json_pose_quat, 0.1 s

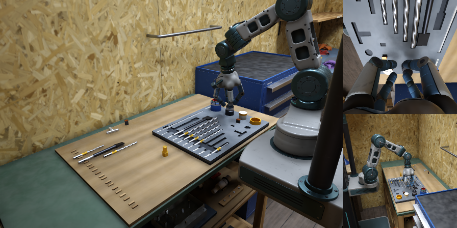R 436 -175 119, 1 -20 -98, 70 -70 15, 29, tips 0 -23 157, 24 0 157, 0 24 158, -24 0 158. Base. Camera -178 757 567, 67 -62 -42, -69 -73 -3
{"arm": {"position": [0.436, -0.175, 0.119], "rotation": [0.095, 0.922, 0.374, -0.030], "gripper": 0.029, "thumb": [0.000, -0.023, 0.157], "index": [0.024, 0.000, 0.157], "middle": [0.000, 0.024, 0.158], "ring": [-0.024, 0.000, 0.158]}, "base": [0.000, 0.000, 0.000]}

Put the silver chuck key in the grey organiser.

{"arm": {"position": [0.476, -0.127, 0.119], "rotation": [0.071, 0.927, 0.368, -0.013], "gripper": 0.017, "thumb": [0.000, -0.020, 0.155], "index": [0.018, 0.000, 0.154], "middle": [0.000, 0.017, 0.154], "ring": [-0.017, 0.000, 0.155]}}
